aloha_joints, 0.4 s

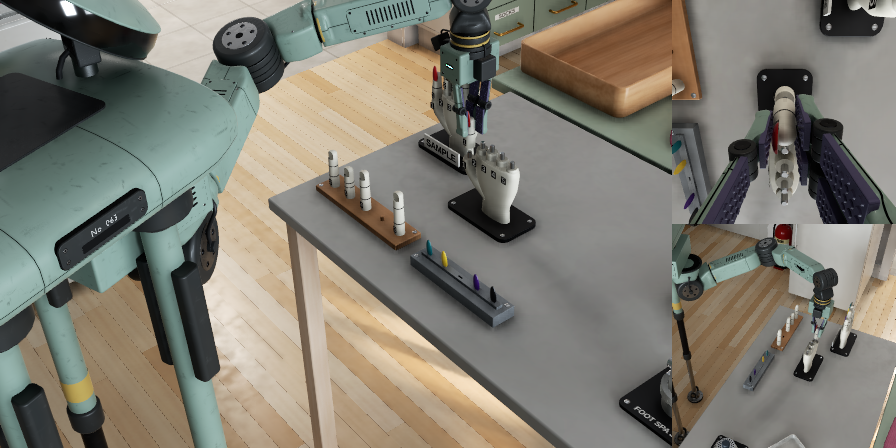R joints -24 108 82 77 74 102 -126, 777 -161 162, 0 0 -100, 94 -33 0, 17. Torso joints 590. Base. Camera -509 -884 1034, 63 51 -59, 58 -81 -7
[-0.426, 1.889, 1.429, 1.341, 1.285, 1.774, -2.200, 0.15, 0.590, 0.000, 0.000, 0.000]

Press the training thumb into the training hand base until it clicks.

[-0.429, 1.881, 1.436, 1.353, 1.291, 1.763, -2.204, 0.07, 0.590, 0.000, 0.000, 0.000]
